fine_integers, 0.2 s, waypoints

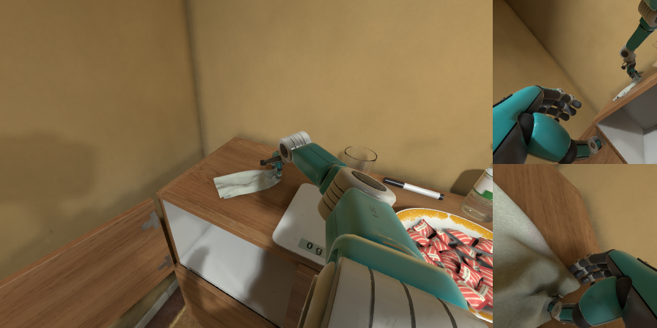R 280 -576 813, 5 -8 -99, 61 -78 10, 35, tips 10 9 82, 14 54 83, 3 54 83, -8 54 80, -18 55 72. L 290 -9 860, 8 -82 -56, -27 52 -81, 34, tips 10 -9 82, 14 -53 83, 2 -53 83, -8 -54 80, -18 -55 72. Head -60 33. Camera 98 -79 1179, 42 -73 -55, -87 -50 0
27995,-57632,81279,28767,9934,369,3497,1013,900,8200,1354,5384,8307,268,5391,8279,-812,5413,8004,-1814,5490,7204,28986,-913,85994,4272,-26974,14465,3430,959,-887,8190,1398,-5330,8256,238,-5283,8282,-827,-5373,8031,-1834,-5495,7227,-10465,5762

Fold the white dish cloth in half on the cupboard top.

28076,-57662,81139,29112,10269,197,4024,1102,443,8196,1354,5484,8307,268,5491,8279,-812,5613,8004,-1814,5690,7204,28962,-904,86002,4272,-26974,14462,3463,965,-879,8191,1395,-5289,8257,238,-5305,8281,-825,-5332,8033,-1831,-5481,7226,-10463,5769
